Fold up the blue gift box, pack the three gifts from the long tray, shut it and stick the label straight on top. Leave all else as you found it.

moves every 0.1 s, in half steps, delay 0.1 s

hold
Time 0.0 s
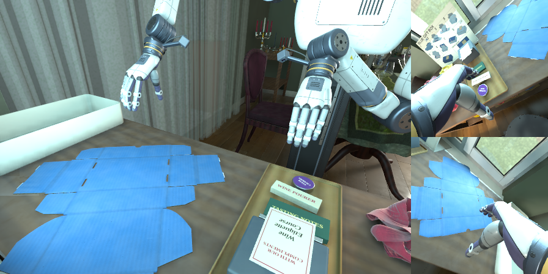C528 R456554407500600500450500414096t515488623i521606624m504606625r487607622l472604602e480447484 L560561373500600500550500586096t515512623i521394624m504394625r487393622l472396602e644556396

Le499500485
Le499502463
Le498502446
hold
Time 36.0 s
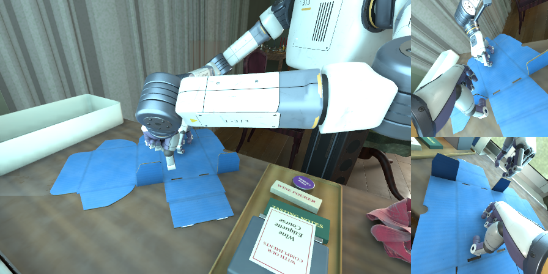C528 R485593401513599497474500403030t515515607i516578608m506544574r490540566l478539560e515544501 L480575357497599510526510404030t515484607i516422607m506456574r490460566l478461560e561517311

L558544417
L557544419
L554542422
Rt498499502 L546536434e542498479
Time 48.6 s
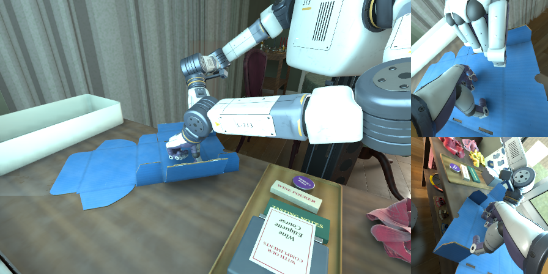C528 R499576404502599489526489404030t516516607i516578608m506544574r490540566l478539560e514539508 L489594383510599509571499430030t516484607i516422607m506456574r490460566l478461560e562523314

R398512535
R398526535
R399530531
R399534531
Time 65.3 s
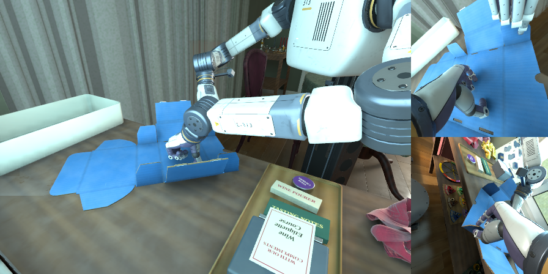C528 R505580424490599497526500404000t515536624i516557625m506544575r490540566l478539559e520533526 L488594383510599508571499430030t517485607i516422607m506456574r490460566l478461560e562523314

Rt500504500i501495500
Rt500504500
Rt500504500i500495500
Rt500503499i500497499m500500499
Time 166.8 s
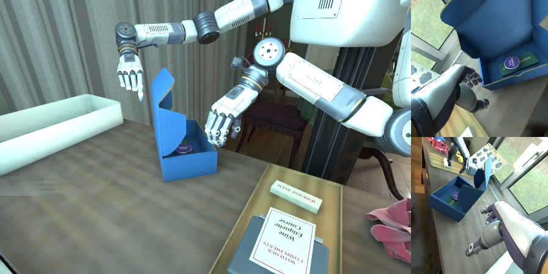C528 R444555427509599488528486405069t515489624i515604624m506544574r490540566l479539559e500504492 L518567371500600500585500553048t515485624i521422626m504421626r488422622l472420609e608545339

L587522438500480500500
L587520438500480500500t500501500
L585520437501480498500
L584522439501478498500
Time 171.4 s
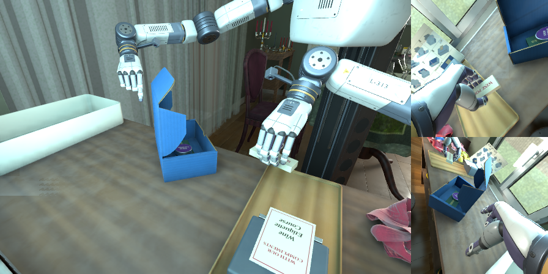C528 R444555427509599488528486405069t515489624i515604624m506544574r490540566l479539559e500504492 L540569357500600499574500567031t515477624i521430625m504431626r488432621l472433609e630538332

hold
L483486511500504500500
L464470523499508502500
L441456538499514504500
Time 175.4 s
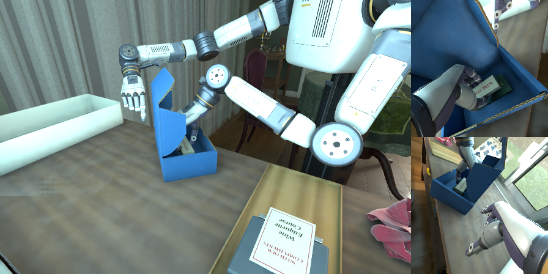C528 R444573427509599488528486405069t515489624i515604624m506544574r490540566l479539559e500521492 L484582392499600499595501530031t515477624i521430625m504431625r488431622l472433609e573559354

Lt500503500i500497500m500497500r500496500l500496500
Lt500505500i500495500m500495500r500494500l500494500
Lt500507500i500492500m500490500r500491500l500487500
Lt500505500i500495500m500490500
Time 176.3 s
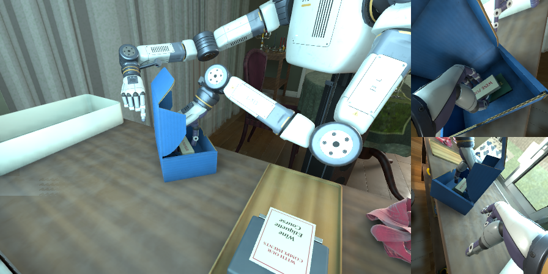C528 R444573427509599488528486405069t515489624i515604624m506544574r490540566l479539559e500521492 L484583392500600500595500530049t515485624i521422625m504420625r487421622l472419609e573559354

R514512450
R524518423
R528520406 L500496500
R533522399 L506476502
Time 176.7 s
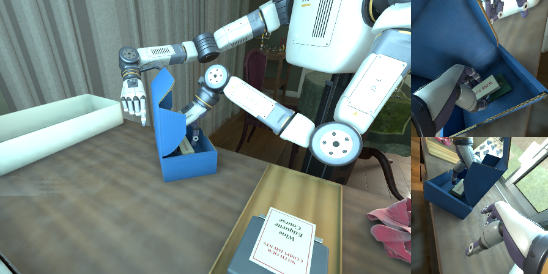C528 R448575415509599488528486405069t515489624i515604624m506544574r490540566l479539559e501523485 L484583392500600500595500530047t515484624i521422625m504421625r487421622l472419609e573559354

R531522403 L512450502
R531518415 L518426504501500498500e473482486
R529514427 L523414506t500501500i500499500e452462461
R527510438 L530402505500500494500e439444446
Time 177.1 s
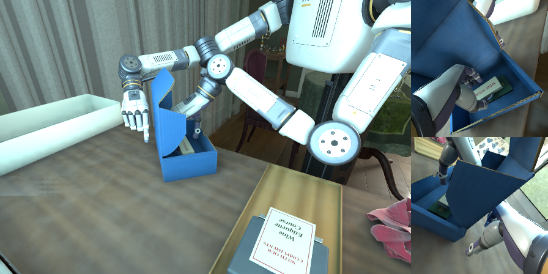C528 R454579397509599488528486405069t515489624i515604624m506544574r490540566l479539559e502525474 L486572393500600500595500530047t515484624i521422625m504421625r487421622l472419609e568556351

R523508449 L537400503502502490500r500499500l500499500e436436449
R514504469 L541394504504502489500e439440469
L541396504504500489500i500499500m500499500e437430468
R500500500 L530402505503500491500e426388441
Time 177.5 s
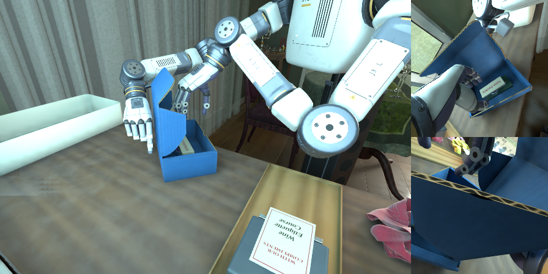C528 R458581388509599488528486405069t515489624i515604624m506544574r490540566l479539559e503526470 L494551394505600502595494529048t515485624i521422625m504421625r487421622l472419609e556543343

L523406502502500490500e424356423
L503408492502500488500e436352436
L475408487502500488500e451364461
R500498500 L444410484503500491500e462368471
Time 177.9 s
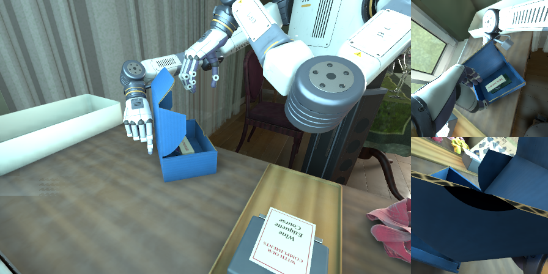C528 R458581388509599488528486405069t515489624i515604624m506544574r490540566l479539559e503526470 L498535394511599503595489529049t515485624i521421625m504421625r487421622l472419609e545522332

L426422481503500492500e471372481
L413434477503500492500e478378490
L406446472503500492500e485398499
L408478473503500492500e488440510
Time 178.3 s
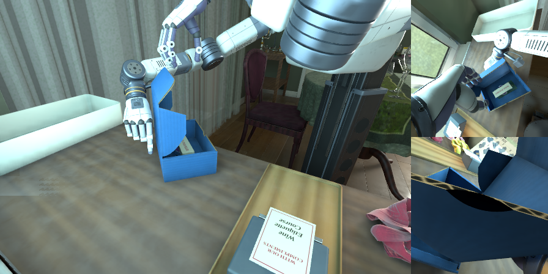C528 R458581388509599488528486405069t515489624i515604624m506544574r490540566l479539559e503526470 L485519390517598504594482529049t515485624i521421625m504421625r487421622l472419609e539496328

L415524477503500492500e485488522
L432558482502500494500e488520521
L452566487501500496500e496526511
L476550491e497524508
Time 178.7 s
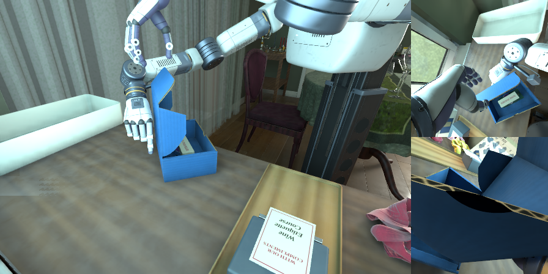C528 R458581388509599488528486405069t515489624i515604624m506544574r490540566l479539559e503526470 L468520385523597506593476528049t515485624i521421625m504421625r487421622l472419609e536490331

Le499514504
hold
hold
L500502500
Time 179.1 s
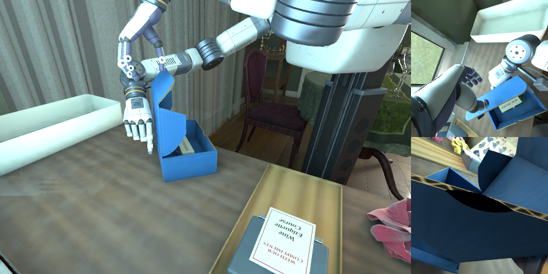C528 R458581388509599488528486405069t515489624i515604624m506544574r490540566l479539559e503526470 L465526384523597507593476528049t515485624i521421625m504421625r487421622l472419609e536493332

hold
hold
L509508503
L524522509
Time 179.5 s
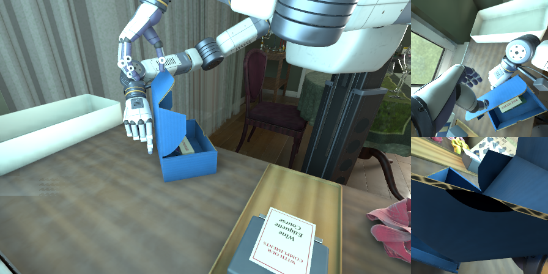C528 R458581388509599488528486405069t515489624i515604624m506544574r490540566l479539559e503526470 L465526384523597506593476528049t515485624i521421625m504421625r487421622l472419609e536493332

R502500501 L536540511501498498500
R506502502502500501500 L541550511
R508502503 L536556511503500492500
R509502505 L531560509505500485500
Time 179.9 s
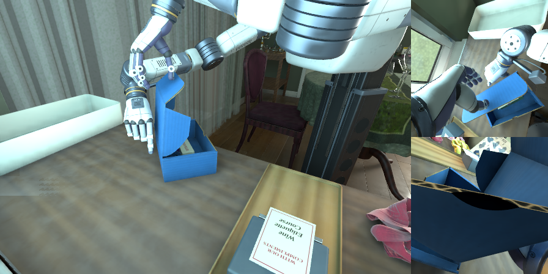C528 R459581388509599489528487405069t515489624i515604624m506544574r490540566l479539559e503527471 L472534386524597507592475529050t515485624i521421625m504421625r487421622l472419609e538499329

R507502505 L529556508502500494500
R507504505 L534544510495500513500
R508502501500498500500e498500510 L541530511491500531500t501498500e527516472
R510502502e500500513 L545524512488500538500t501497500
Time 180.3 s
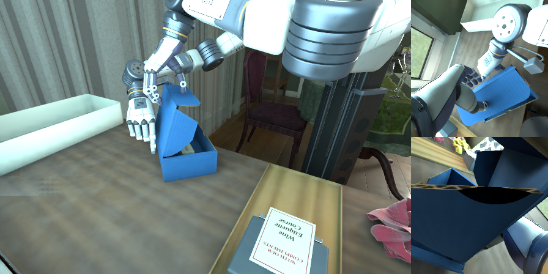C528 R461581389509599489528487405069t515489624i515604624m506544574r490540566l479539559e503528473 L479544389523597507593476529052t514488624i521421625m504421625r487421622l472419609e542505326

R506500502 L541526511488500538500t501496500
L534530510488500538500t501496500
L529536508488500538500t501495500
R500502500 L527540508488500538500
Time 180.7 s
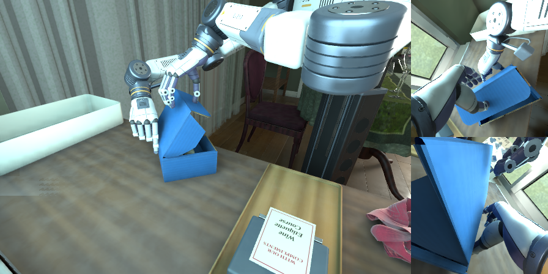C528 R462581390509599489529487405069t515490624i515604624m506544574r490540566l479539559e503528474 L485548390500600500595500530052t515488624i521421625m504421625r487421622l472419609e545508323

L521542506490500533500t501494500
L511540504492500527500
L502536501494500521500t501493500
L500536500496500518500
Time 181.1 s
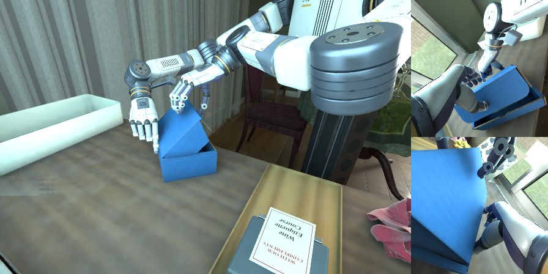C528 R462581390509599489529487405069t514490623i515604624m506544574r490540566l479539559e503528474 L489556392476597492592525529052t515487624i521421625m504421625r487421622l472419609e549515323

L502534501496500516500e508516503
Rt502500500 L506532502495500513500
L506528502495500513500t501494499
Ri500501500 L508528503497500509500
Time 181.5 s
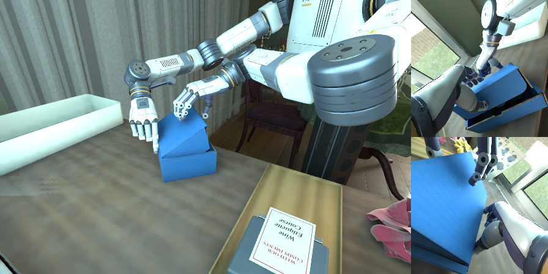C528 R462581390509599489529487405069t514490623i515604624m506544574r490540566l479539559e503527474 L490561392468594490590533528051t515486624i521421625m504421625r487421622l472419609e550518323

L508528503
Rt502499500 L508526503500500500500t501495500
Ri501501500 L506520502501500498500
hold
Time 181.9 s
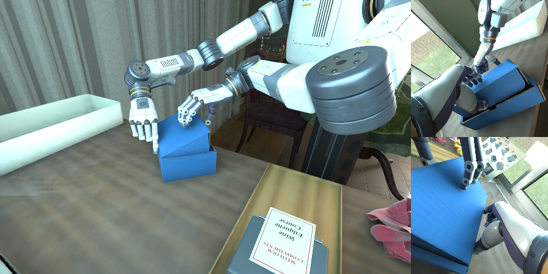C528 R462581390509599489529487405069t514490623i515603624m506544574r490540566l479539559e503527474 L492566393465593489589536527048t515484624i521421625m504421625r487421622l472419609e551522324

Lt501497500
Rt503501500
Lm499501500
Rt503498499i501503499 L498500499501500498500t502499500i499498500m499498500r500497500l500497500
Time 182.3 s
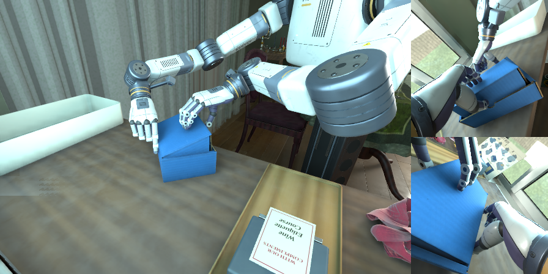C528 R462581390509599489529487405068t515490624i515604624m506544574r490540566l479539559e503527474 L493567393466593489589536527050t515485624i521420625m504420625r487421622l472419609e552522324

L502498501503500486500t502500500i499497500
Rt502496499i501503499 L508496501507500475500e493484495
Rt501497499 L508498503510500467500t501501500
L506502502510500466500t499502500
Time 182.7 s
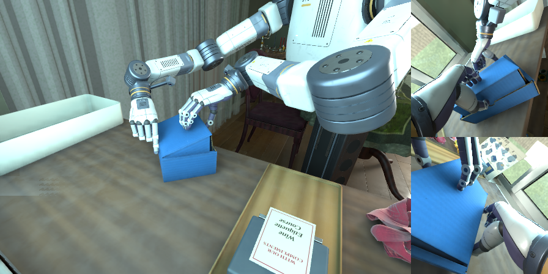C528 R462581390509599489529487405073t517487622i516606624m506544574r490540566l479539559e503528474 L495567393480598493593521528054t516485624i520417625m503415625r487418622l472416609e551520323

Rt499500501i500501500 L500506500510498466500t499503500
Rt498501501i499500500 L498510499510500467500m501504500
L498514499508500471500i501501500
L498518499506500477500m501504500
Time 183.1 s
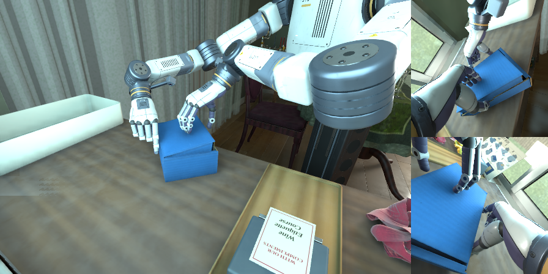C528 R462581390509599489529487405073t516487623i515606624m506544574r490540566l479539559e503528475 L495568394500600499596501529056t516488624i520417625m504416625r487418622l472416609e550519323

L500520500505500485500m500504500
L500518500503500491500m500504500
L500512500502500494500
Li499501500m500499500
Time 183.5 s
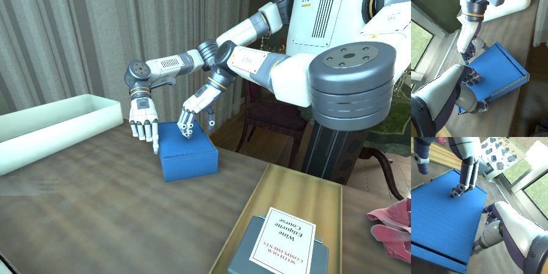C528 R462581390509599489529487405072t515488623i515606624m506544574r490540566l479539559e503528475 L496571394509600503595490529054t516488624i521418625m504420625r487418622l472416609e550519323

L500504500m500498500
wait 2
R500498500 L501502498i500501501
R500488500e500488500 L501492498e498482499
R498472499e500470500 L501476498e498466499
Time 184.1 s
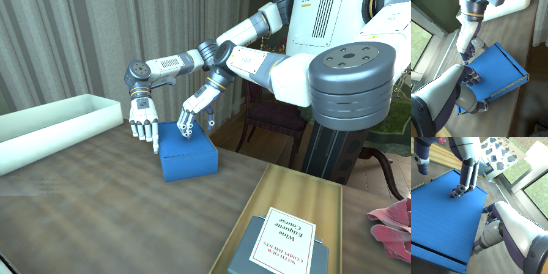C528 R462581390509599489529487405072t515488623i515606624m506544574r490540566l479539559e503528475 L496571394510599503595490529055t516488624i521418625m504419625r487418622l472416609e550519323

R498456499e500456500 L500456500i500501500e497454501
R500450500e499454502 L500450500e499454502
R502454501e501456503 L499452502i500500499e499456502
R500470500e503464499 L500468500e499464502
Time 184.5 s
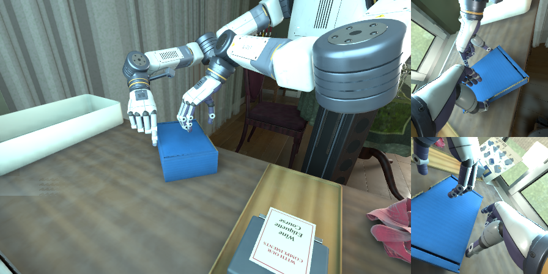C528 R462572390509599489529487405072t515488623i515606624m506544574r490540566l479539559e503518475 L496563394510599503595489529054t516488624i521419626m504419625r487418622l472416609e550509323

Li500499500
hold
hold
R500498500
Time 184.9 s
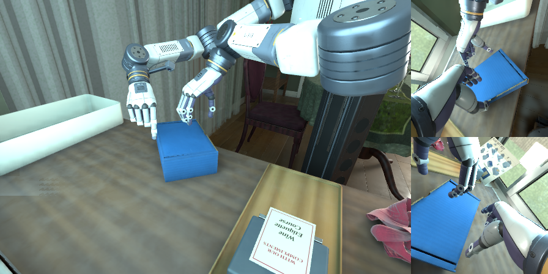C528 R462570390509599489529487405072t515488623i515606624m506544574r490540566l479539559e503516474 L496560394510599503595489529055t516488624i521418625m504419625r487418622l472416609e550507323

hold
Rt500504501i500498501 Lt499498500i500502500m500501500r500501500l500502500
R500494506t500514502i500488502 L504500484497498508500t500496500
R499488515501502503500 L512500462495494515500t500499500i500501500l500501500
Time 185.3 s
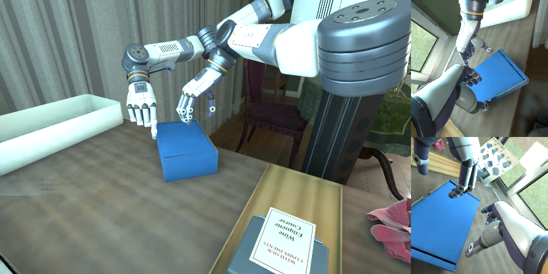C528 R462569390509599489529487405071t515488623i515606624m506544574r490540566l479539559e503516475 L496560394510599503595489529054t515488624i521418626m504419625r487418622l472416609e550507323

R499482519503504503500t500512501i500486501 L521500437489490524500t500498500i500501500m500501500r500503500l500502500
R501482520505504504500t500506500i500489500 L526500424487486529500r500501500l500501500
R503480520506502502500i500490500 L528500419486486533500t500498500i500501500r500505500l500504500e556500452
R501482522506502502500t500501498i500490500 L528502419486486533500t500499500i500501500m500501500r500502500l500501500e557498455
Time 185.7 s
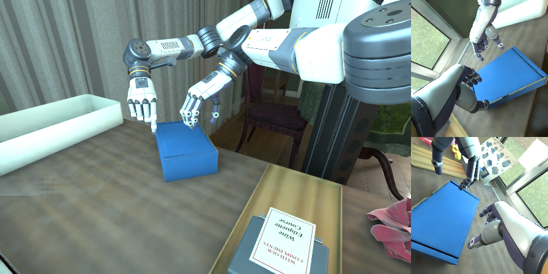C528 R462567393507599490527489404047t515504626i515589626m506544574r490540566l479539559e503516480 L499560383495600497593505535050t515485624i521420626m504420625r487420622l472419609e557508316

R501482520504504501500t500507499i500490500 L531504422485484531500t500496500i500505500m500505500r500505500l500504500e555502460
R501484522503504503500t500510500i500489500 L534506423485484531500t500496500i500505500r500504500l500504500e555506467
R501482520503504503500t500511500i500495500 L538508426483484530500t500496500i500506500m500505500r500504500e553508471
R501482522505502504500t500510500i500496500 L541510430483482530500t500499500i500502500m500501500r500503500l501503500e551510478
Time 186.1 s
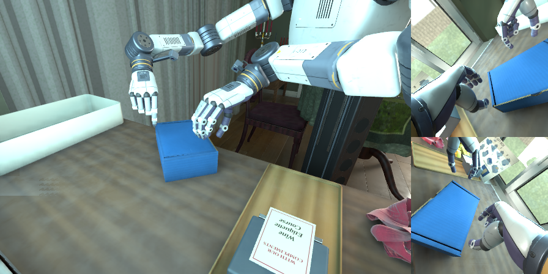C528 R462563398504600494525493403032t515511625i515575626m506544574r490540566l479539559e502514487 L505560364472594483584533544042t515482624i521424626m504424625r487425622l472423609e572508306

R501480520506502502500t500499499i500496499 L546512434481480527500t500495500i500504500m500501500e546516485
R499482519504502501500t500503499i500492498m500500498r500500499l500500499 L549516437480480525500t500497500m500503500r500502500l500502500e542518490
R499482519504504501500t500504500i500500499m500499500r500500501l501500500 L552518440478480524500t500497500i500503500m500502500e536522494
R499480521503504503500t500505500i500502500m500500501 L554520441478478524500t499500500e539528499
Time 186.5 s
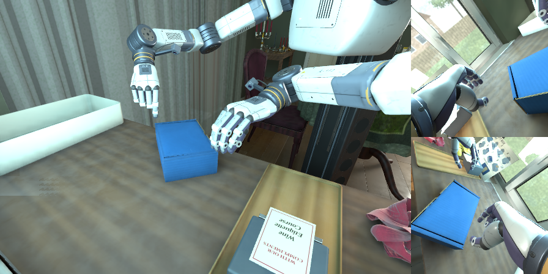C528 R462559401503600496524496403026t515516624i515570625m506544574r490540565l478539559e502513490 L513562352460586469572551548036t516478624i521428626m504426625r488428622l473426609e579511304

R501480522505504504500t500500501i500503501l500500501 L557522444478476524500t500498500i500502500l500501500e550538503
R501482520t500503500i500496500m500500499r500500499l500500499 L558522447479476522500t499500500i500501500m500501500r500501500e561544507
R502488513504502501500t500501500i500501500m499500500r499500500l500499500 L560524447479476522500t500498500i500502500e566546511
R500494506t500502500i500501500m499500500 L557526449479476522500t500499500i501500500r500501500l500501500e577550516
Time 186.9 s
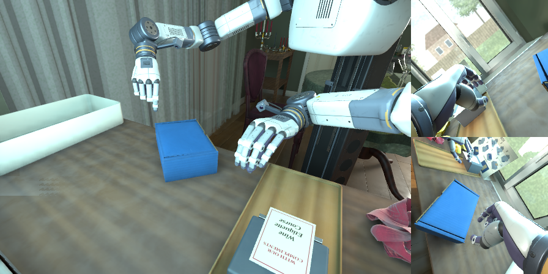C528 R462555406500600499521499402023t515519625i515571625m506544574r490540566l479539559e501511494 L524566340453573450554568549033t515477624i521430626m504428625r488429622l472427609e589517305

R499498502m500500501l500500501 L557526449479476522500t500497500i500501500e592554523
L560526447479476522500t500499500i500499500m500502500r500501500e600552530
L556522452480478520500e591544531
L549520458483480517500e574536531
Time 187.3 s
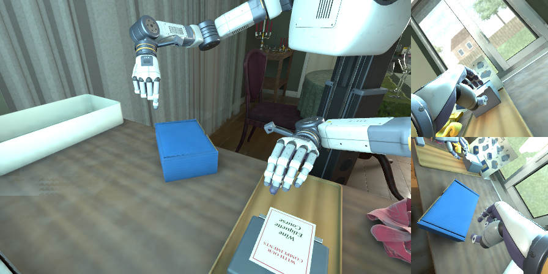C528 R462555407500600500521500402021t515521625i515572625m506543574r490540566l479539560e501511495 L536570329453557433535582545030t515475624i521431626m504429625r488430622l472428609e606528309

L531514473488488510500e547522523
L515508488494494504500
Li500501500
hold
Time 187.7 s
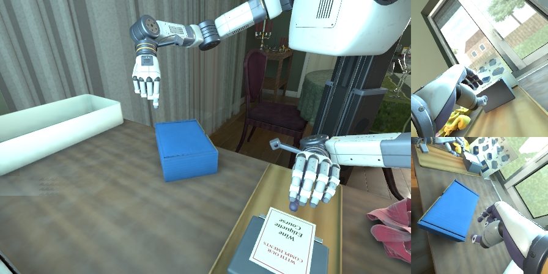C528 R462554407500600500521500402021t515521625i515572625m506543574r490540566l479539560e501511495 L543573323455547424524588540030t515475624i521430626m504430625r488430622l472428609e617532314

hold
L488500485e507500498
L481502472e513498500
L478504466e513498498
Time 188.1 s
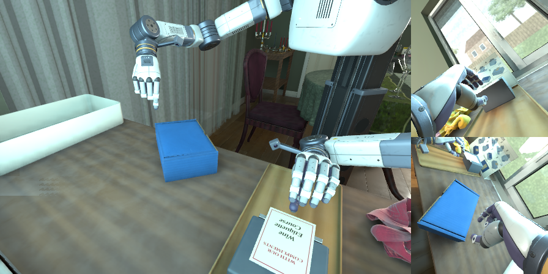C528 R462555407500600500521500402021t515521625i515572625m506543574r490540566l479539560e501511495 L543573322456547424523588541030t515475624i521431626m504430625r488430622l472428609e617533314

L483502470t500496500i500506500m500505500r500505500l500505500e509498499
L484500473e507498498
L487500478t500496500i500506500m500505500r500505500l500505500e507496498
L492500486t500496500i500506500m500505500r500505500l501506500e504498499
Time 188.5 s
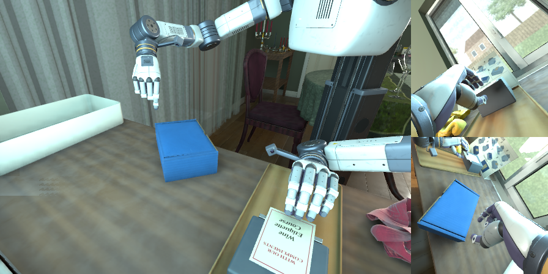C528 R462555407500600500521500402021t515521625i515572625m506543574r490540566l479539560e501511495 L538573315456547423524588541022t515472624i521436626m504435625r488435622l472432609e619532314

Lt500496500i500506500m500505500r500505500l501506500
Lt500496500i500507500m500505500r500505500l500506500
Lt500496500i500507499m500505500r500505500l500505500
Lt500496500i500507499m500505500r500505500l500505500
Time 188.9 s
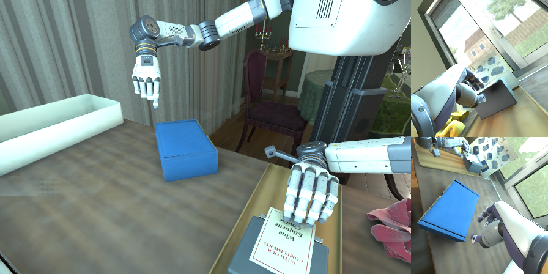C528 R462555407500600500521500402021t515521625i515572625m506543574r490540566l479539560e501511495 L538573314456547424524588541012t515468624i521442626m504440625r488440622l473438609e620532314

Lt500496500i500504500m500505500r500505500l500506500
Lt500496500i500501500m500505500r500505500l500506500
Lt500496500m500505500r500505500
L498502499t499495500i500500499m500502500
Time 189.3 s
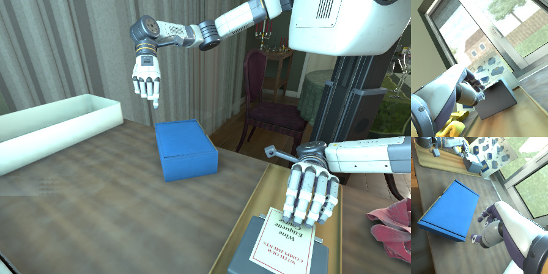C528 R462555407500600500521500402021t515521625i515572625m506543574r490540566l479539560e501511495 L538573314456547423523588541003t516464624i521446626m504445625r488446622l472445610e620532314

Lt499495500m500500499
Lt500497499i500502499m500502499l500501500
L499500497t501493497i500505498m500504498r500502499l500504500
L500490500t502488496i499508498m500506498r500503499e510500502
L501478503t502485494i499509497m500506497e522500504
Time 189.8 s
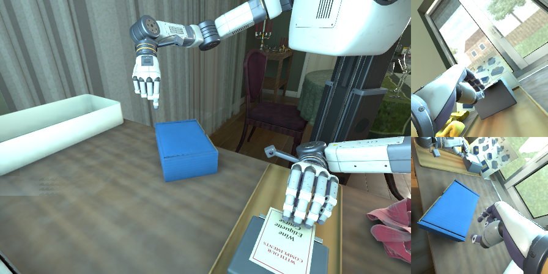C528 R462555407500600500521500402021t515521625i515572625m506543574r490540566l479539560e501511495 L538573314456547423524588540000t515462624i521446625m504446626r487448622l472449610e620532314

L504466506t502486495r501503499e528498504
L505458508r501504498e530498505
L508448514m501505498e534498506
L508440514t501489496i500508497r500501500e537498509
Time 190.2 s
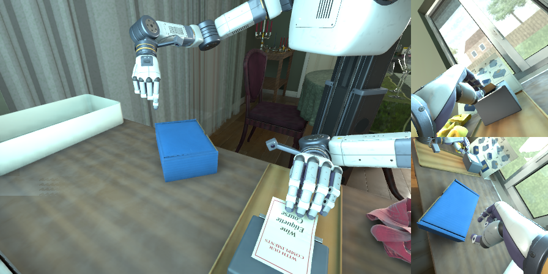C528 R462555407500600500521500402021t515521625i515572625m506543574r490540566l479539560e501511495 L538566315456547424524588541000t515458623i521448625m504448625r488452621l472451609e626532315

L508440514e535498509
L507448511e529500508
L504468506e519500507
L501486503e508500503
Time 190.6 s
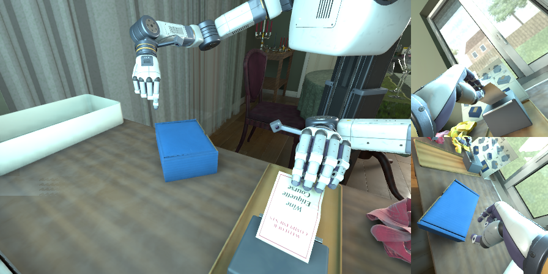C528 R462555407500600500521500402021t515521625i515572625m506543574r490540566l479539560e501511495 L540556317456547424524588541000t516459623i522448625m504448625r488452621l472451609e631531316

L500498500
hold
hold
L484498520499506502500
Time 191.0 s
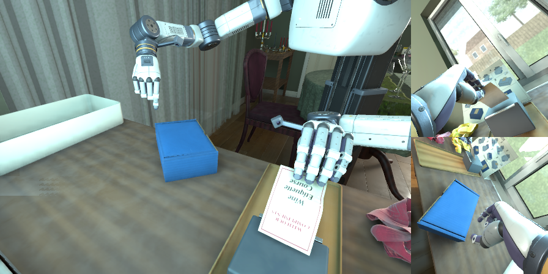C528 R462555407500600500521500402021t515521625i515572625m506543574r490540566l479539560e501511495 L540554318456547424524588541000t516459623i522448625m504448625r488452621l472451609e632531317

L467494543499512502500
L449490564499518504500
L438488577497524503500
L434488582497526503500
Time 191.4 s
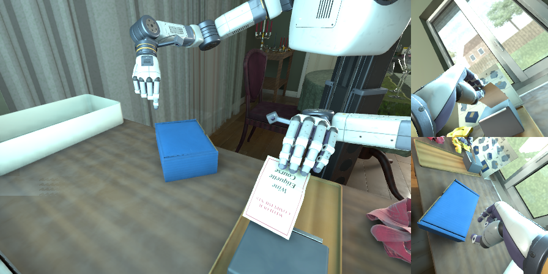C528 R462555407500600500521500402021t515521625i515572625m506543574r490540566l479539560e501511495 L534553325450546427525589538000t516459623i522448625m504448625r488452621l472451609e629535320

L435488585497526503500e452532527
L436490587496526505500e450530526
L437492590496526505500e451528529
L441496591499528504500e454524532
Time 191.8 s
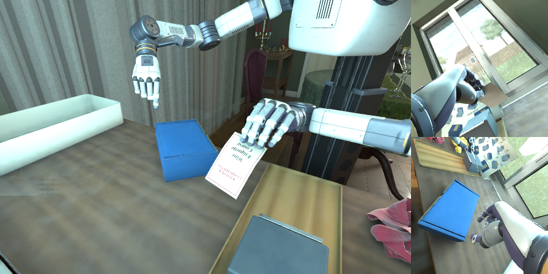C528 R462555407500600500521500402021t515521625i515572625m506543574r490540566l479539560e501511495 L520550342437542435529591531000t516459623i522448625m504448625r488452621l472451609e620542326

L445496593499528504500e455522530
L449500592497528503500
L450502595496528505500
L454504598496528505500
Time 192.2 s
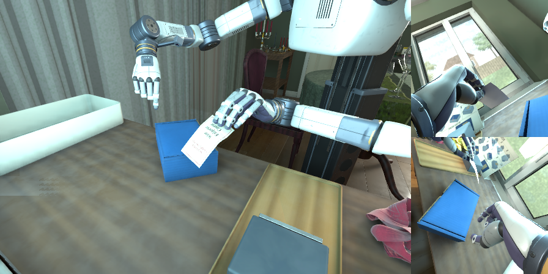C528 R462555407500600500521500402021t515521625i515572625m506543574r490540566l479539560e501511495 L508549361425540447532592524000t516459623i522448625m504448625r488452621l472451609e610547332

L455506599499528504500
L457506599499528504500e452510533
L459510594499528504500e451508529
L462524574497522503500t502490496i498509496r500501500e458506527
